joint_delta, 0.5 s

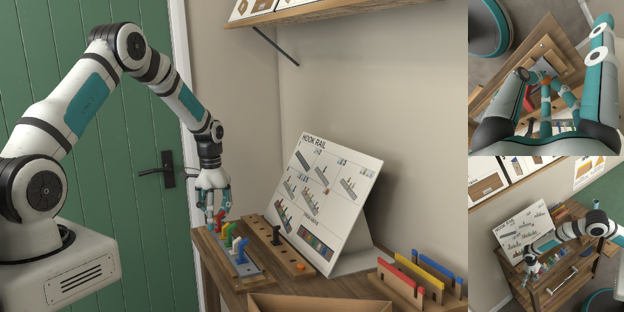R joints -14 46 87 0 47 51, 648 143 61, 0 0 -100, 80 -60 1, 15, tips 0 -14 146, 100 -33 140, 10 13 147, -9 13 147, -90 -30 145. Torso joints 774. Base. Camera -217 -756 548, 71 66 -24, 67 -74 -7

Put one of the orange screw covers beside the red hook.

R500505500501495499485t500510494i500500500m494492495r506491495l501500500 B500500500
